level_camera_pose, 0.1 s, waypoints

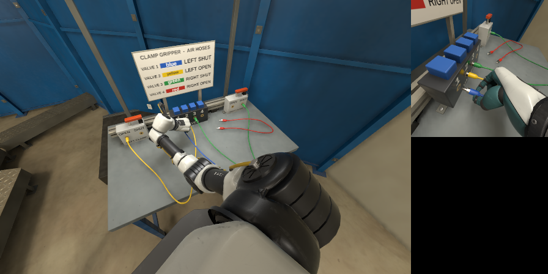R -139 623 613, -18 89 41, 92 0 40, 3, tips 16 34 124, 16 60 126, 7 45 62, -10 43 56, -22 42 51. Base. Head -48 49. Camera 688, 0 76 65, 100 0 0
R465656403482589541592500540003t500500500i500500500m500500500r500500500l500500500 B500500500 E500500

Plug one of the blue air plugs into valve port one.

R464656405483590540593500538000t502510497i502490497m500500501r500500501l500500501 E502500
